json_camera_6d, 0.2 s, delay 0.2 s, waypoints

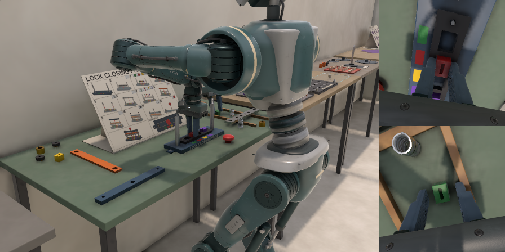R 132 -77 1669, 18 97 13, -74 22 -63, 40. L 14 25 1339, 1 94 34, -77 -21 61, 19. Base. Camera 502, 0 -94 -33
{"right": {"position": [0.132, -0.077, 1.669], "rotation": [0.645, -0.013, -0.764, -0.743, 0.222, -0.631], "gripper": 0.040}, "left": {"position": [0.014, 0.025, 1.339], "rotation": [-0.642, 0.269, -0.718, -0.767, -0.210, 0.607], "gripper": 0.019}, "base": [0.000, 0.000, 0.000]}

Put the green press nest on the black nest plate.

{"right": {"position": [0.132, -0.076, 1.670], "rotation": [0.643, -0.011, -0.766, -0.746, 0.215, -0.630], "gripper": 0.000}, "left": {"position": [0.014, 0.025, 1.339], "rotation": [-0.635, 0.264, -0.726, -0.772, -0.212, 0.599], "gripper": 0.000}, "base": [0.000, 0.000, 0.000]}
